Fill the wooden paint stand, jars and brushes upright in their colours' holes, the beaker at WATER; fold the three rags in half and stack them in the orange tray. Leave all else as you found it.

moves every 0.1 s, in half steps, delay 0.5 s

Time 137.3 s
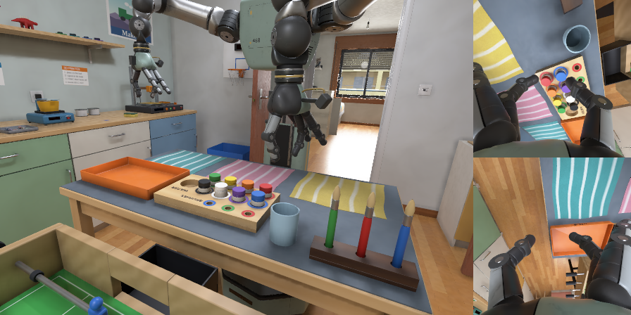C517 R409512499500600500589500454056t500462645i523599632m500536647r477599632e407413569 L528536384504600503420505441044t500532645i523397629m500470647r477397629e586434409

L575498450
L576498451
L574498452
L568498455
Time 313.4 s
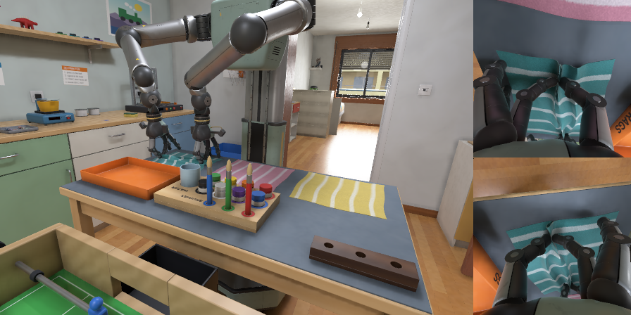C517 R421574500507599514544485588000t500491643i523577645m500507645r477589640e382458539 L467575491503600505455505411000t500520644i523422645m500502644r477421645e506467438

R506500509t500485502m500516502r500513490
R506498507t500485502i500512492m500516502
R505498505t500491501i500508494m500509501
R503498505t500496500
R504498507i500503497
R506496507i500501499
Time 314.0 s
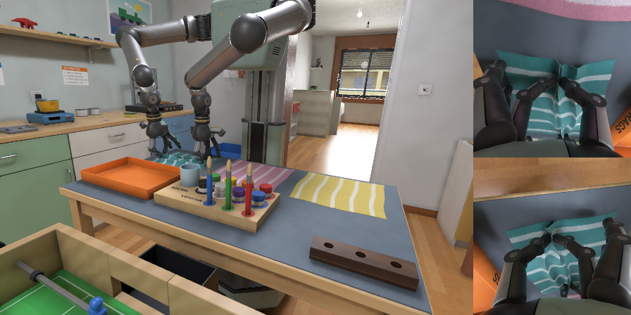C517 R421574500507599514544484588002t500489643i523588640m500508644r477594636e382458539 L467575491503600505455505411000t500520644i523422645m500502644r477423645e506467438

R506496507
hold
R505498503
hold
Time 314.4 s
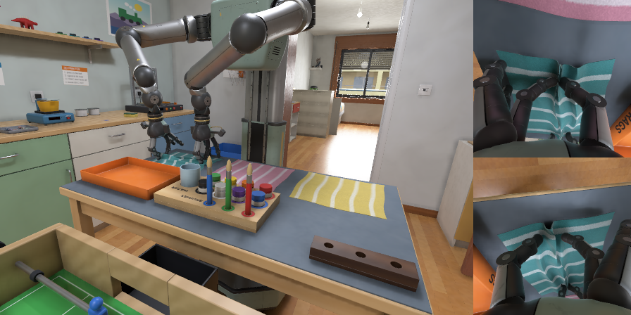C517 R422574502507599514544484588030t500475645i523602630m500523647r477602629e382458540 L467575491503600504455505411000t500520644i523422645m500502644r477423645e506467438

hold
hold
hold
R502502500
